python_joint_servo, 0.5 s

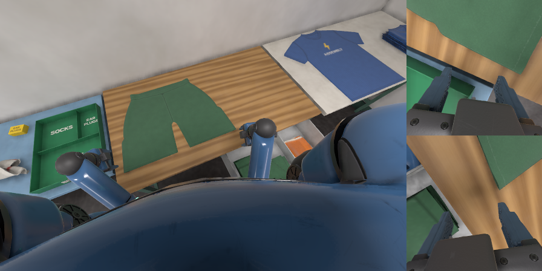R joints 17 -17 139 5 -105 -100, 357 -280 221, 30 0 -95, 95 -9 30, 74. L joints 38 -8 132 12 -108 -104, 368 382 222, 32 0 -95, -90 -31 -31, 70. Torso joints 630. Base. Camera 92 -13 894, 42 -9 -90, -20 -98 0
right.servo_j([0.299, -0.296, 2.430, 0.093, -1.837, -1.746])
right.gripper.move(0.074)
left.servo_j([0.660, -0.140, 2.296, 0.212, -1.883, -1.823])
left.gripper.move(0.070)
torso.move(0.630)
base.move(0.000, 0.000, 0.000)

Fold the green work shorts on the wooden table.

right.servo_j([0.301, -0.298, 2.433, 0.094, -1.837, -1.748])
left.servo_j([0.662, -0.142, 2.299, 0.213, -1.883, -1.824])
base.move(0.045, 0.005, -0.030)
